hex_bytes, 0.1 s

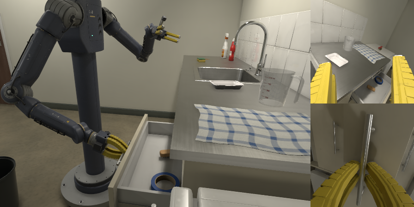R -128 551 800, 93 34 -16, 34 -94 -5, 9. L 98 31 1281, 53 7 -85, -76 -40 -51, 110. Camera 586, 1 35 94, 100 -2 0

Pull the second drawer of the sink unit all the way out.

7FB78F6DF800800800FCD800800801800800800002
